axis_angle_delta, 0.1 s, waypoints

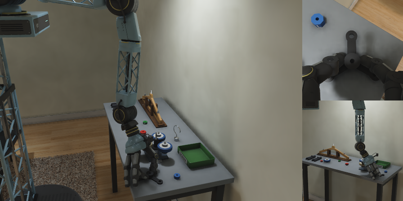R 611 -356 24, 32 -46 -83, -81 -59 2, 27, tips 0 -27 176, 30 106 171, 0 23 178, -30 104 171. Camera 448 -1281 743, 17 91 -38, 98 -18 1

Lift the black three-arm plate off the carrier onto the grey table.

position: 0.0 0.0 0.4; rotation: -0.09 0.67 -0.73 0.5; gripper: 3.8; thumb: 0.0 -0.7 0.0; index: 0.0 0.2 -0.2; middle: 0.0 0.7 0.0; ring: 0.0 0.3 -0.2
